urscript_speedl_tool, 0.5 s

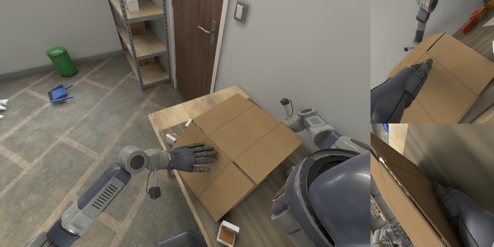R 277 556 396, -87 -19 -45, -34 90 27, 28, tips 55 104 74, 26 140 101, 5 153 101, -18 144 99, -40 123 85. L 24 578 262, 31 94 11, -90 33 -28, 28, tips 55 -103 75, 27 -140 101, 3 -153 102, -18 -145 97, -40 -123 85. Base. Head -20 50. Camera 679, 0 77 64, 100 0 0

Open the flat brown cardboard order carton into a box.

speedl(in_tool([-0.014, 0.015, 0.056, -0.45, -0.21, -0.03]), a=5) # right
rq_move(179) # right
set_thumb([-0.003, 0.000, 0.000]) # right
set_index([0.001, -0.002, 0.002]) # right
set_middle([0.000, 0.000, 0.000]) # right
set_ring([0.001, -0.005, 0.004]) # right
set_little([0.000, 0.000, 0.000]) # right
speedl(in_tool([0.026, 0.066, -0.098, 0.00, 0.00, 0.00]), a=5) # left
rq_move(198) # left
set_thumb([0.000, 0.000, 0.000]) # left
set_index([0.000, 0.000, 0.000]) # left
set_middle([0.002, 0.000, -0.002]) # left
set_ring([0.000, 0.000, 0.000]) # left
set_little([0.000, 0.000, 0.000]) # left
set_base([0.000, 0.000, 0.000])
set_head([0.00, 0.00])
